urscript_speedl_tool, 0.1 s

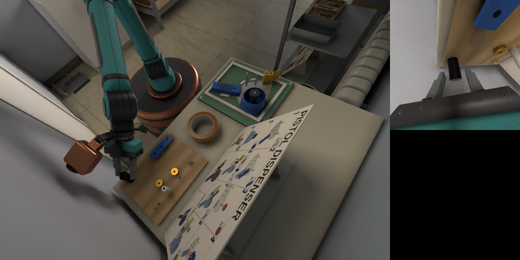R -337 554 158, -18 70 -69, 97 0 -25, 46. Camera 605, -17 87 47, 98 19 0

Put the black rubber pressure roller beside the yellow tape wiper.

speedl(in_tool([0.002, 0.002, 0.003, 0.00, 0.00, 0.00]), a=5)
rq_move(240)
